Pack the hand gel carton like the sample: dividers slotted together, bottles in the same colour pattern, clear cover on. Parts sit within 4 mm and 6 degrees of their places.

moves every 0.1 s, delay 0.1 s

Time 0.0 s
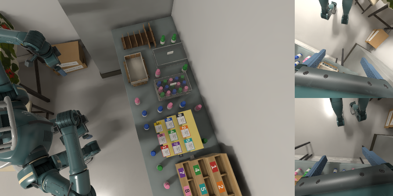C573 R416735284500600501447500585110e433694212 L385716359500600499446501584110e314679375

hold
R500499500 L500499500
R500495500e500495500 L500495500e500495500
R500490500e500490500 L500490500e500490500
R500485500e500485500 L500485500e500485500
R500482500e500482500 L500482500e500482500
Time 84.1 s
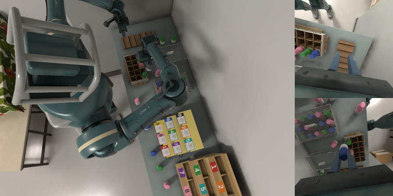C573 R493742376500600500403500474020e515664310 L456759433500600500474500597025e387675438

R486534513
R494540506e491525512
R500536501e496520506
R500527500e498520502
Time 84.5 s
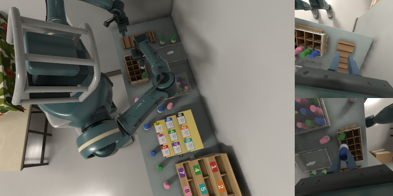C573 R487755381500600500403500474020e511672315 L456759433500600500474500597025e387675438

R501516499e501518499
R500508499e501513499
R501502500
hold
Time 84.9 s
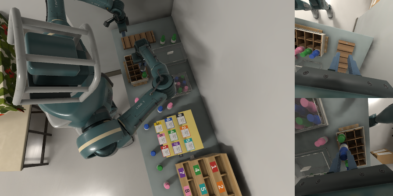C573 R487762381500600500403500474020e511678315 L456759433500600500474500597025e387675438

hold
hold
R500504500
R500508500
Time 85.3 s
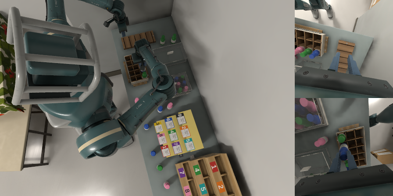C573 R487763381500600500403500474020e511679315 L456759433500600500474500596025e387675438

R500514499
R500518499
R500521500
R500521500e497522499
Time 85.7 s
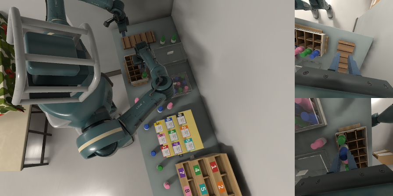C573 R487770381500600500403500474020e510684316 L456759433500600500474500597025e387675438

R499517500
R500511500500500500510
R500504500500500500505
R500501500
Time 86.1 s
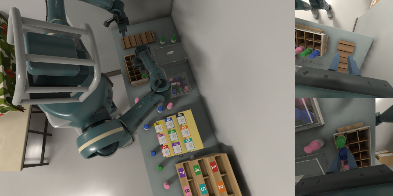C573 R487775381500600500403500474026e509689316 L456759433500600500474500597025e387675438

hold
R500499500 L501500499500500500512
R500494500 L504501496500498500500
R500487499 L509501490500496500500
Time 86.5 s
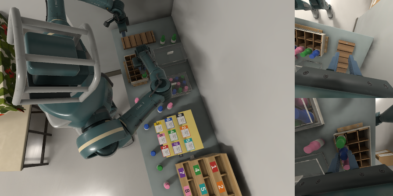C573 R487775381500600500403500474025e509689316 L456759433500600500473500596034e387675438

R501477495 L519502480500493500500
R502471487501500500512 L528502471500489500500
R504477473503500501500 L536503463500485500500
R505488459504500501500 L541503457500483500500e555499502
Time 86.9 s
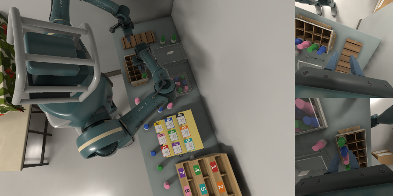C573 R488765377500600502403501474033e513684313 L465760424500600500462500592037e396675440

R507496447505500502500 L543504455500482500500
R507499441505500502500e531486449 L543503455500482499500
R507500439505500502500e527486446 L543503455499482499500
R506500439505499502500 L543503455499482499500
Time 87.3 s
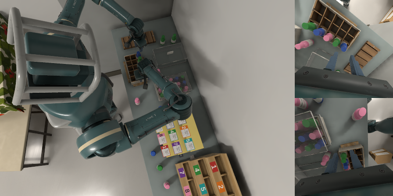C573 R491764352498599510403501474037e528676289 L485762403500600500437500578037e425677437

R506500439505499502500 L543504455500482500500
R506500438505500502500 L542505455500483500500
R507500439505500502500 L540506457499483500500
R507500440505500502500 L536508462499485499500
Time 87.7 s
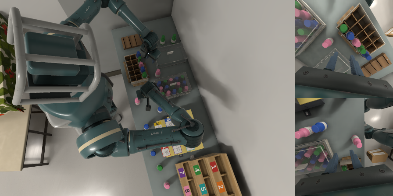C573 R493763330496598517403500474037e533675269 L500763387499600500422499562037e443680430

R507500440506500502500e489506415 L527510472500489499500
R507500439506500502500 L517511482500493499500e520506483
R507500438505500502500 L508510492500496500500
R508499440505500501500 L503506498
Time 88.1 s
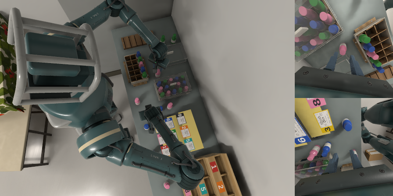C573 R496763305493596526404500473037e530676235 L510768377500600500414500550037e456684420

R507500445505501501500 L500504501
R506500450505501501500 L499501500
R506500451505500502500
R506500449505500502500e416510449
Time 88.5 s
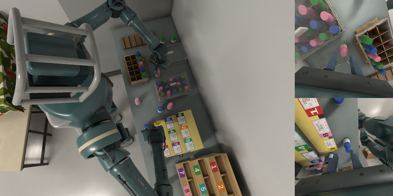C573 R499763282491594533403500474037e506675201 L510769377500600500413500550037e457685419

R506501446505500501500e424497465
R508503442504500501500
R508506448504499500500
R506509462503499500500
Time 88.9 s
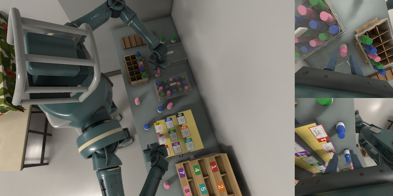C573 R502764257489591541403500474037e469674184 L510769377500600500413500550037e457685419

R503510476502500500500
R502509489
R501506497
R500503500
